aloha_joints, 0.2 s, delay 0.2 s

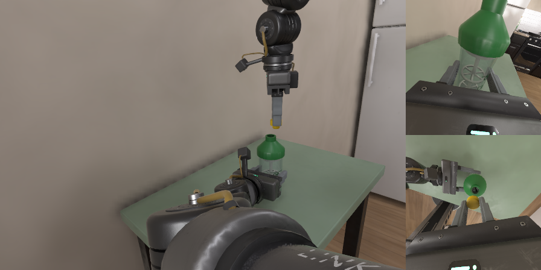R joints 123 49 -122 121 -74 15 136, 449 -348 227, 0 0 -100, 37 -93 0, 27. L joints 59 -20 -113 44 13 21 -108, 464 -354 69, -3 -98 -17, -100 3 0, 61. Torso joints 808. Camera 247 248 432, 55 -76 -36, -83 -56 -9
[1.023, -0.344, -1.975, 0.773, 0.226, 0.374, -1.880, 0.55, 2.143, 0.859, -2.131, 2.107, -1.292, 0.258, 2.368, 0.25, 0.808]

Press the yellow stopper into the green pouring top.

[1.024, -0.343, -1.974, 0.776, 0.227, 0.374, -1.879, 0.46, 2.126, 0.826, -2.192, 2.044, -1.234, 0.234, 2.331, 0.00, 0.808]
